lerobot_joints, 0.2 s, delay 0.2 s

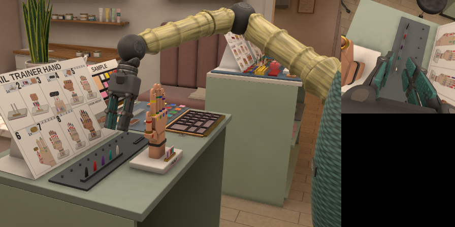R joints 122 40 62 104 -55 -57 -30, 746 -67 118, 7 42 -91, 99 -17 -1, 29. Torso joints 508. Camera 367 899 481, 21 -93 -30, -97 -23 2
{"j1.pos": 122.5, "j2.pos": 40.2, "j3.pos": 61.6, "j4.pos": 103.7, "j5.pos": -54.7, "j6.pos": -56.9, "j7.pos": -30.0, "grip.pos": 26, "t1.pos": 508.5}

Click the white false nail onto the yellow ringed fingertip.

{"j1.pos": 120.5, "j2.pos": 39.8, "j3.pos": 59.7, "j4.pos": 103.8, "j5.pos": -56.4, "j6.pos": -53.6, "j7.pos": -30.5, "grip.pos": 26, "t1.pos": 508.4}
